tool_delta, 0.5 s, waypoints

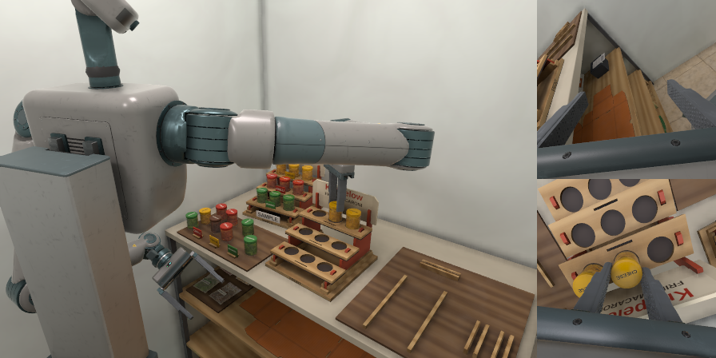R 217 551 1095, 0 100 0, -29 0 96, 47. L -216 760 891, 77 44 -47, -64 50 -58, 128. Base. Camera 1629, -1 38 92, 100 2 0

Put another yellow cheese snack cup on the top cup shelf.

R500500506500500500495 L500500500500500500500 B500500500
